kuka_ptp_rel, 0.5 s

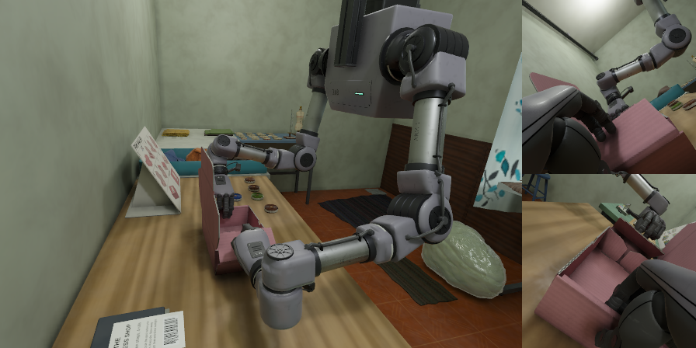R joints 7 -4 98 41 -102 -82, 411 -115 830, 0 13 -99, -5 99 13, 4, tips 14 32 124, 21 51 123, 5 51 122, -12 43 56, -28 41 51. L joints 6 20 79 108 -91 -93, 400 158 866, 3 -77 -64, -4 64 -77, 46, tips 15 -16 124, 23 -78 126, 5 -76 125, -11 -40 66, -27 -38 60. Torso joints 678. Base. Camera 564 726 1256, -29 -91 -31, -96 28 6

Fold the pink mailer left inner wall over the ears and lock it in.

R: PTP_REL {A1 0.01, A2 -0.05, A3 -0.03, A4 -0.04, A5 0.02, A6 -0.02}
R: GRIP(0.0)
L: PTP_REL {A1 -2.28, A2 -3.74, A3 9.89, A4 -8.91, A5 3.21, A6 6.95}
L: GRIP(46.4)
L: SET_middle({middle_x 0.0, middle_y -2.7, middle_z 1.0})
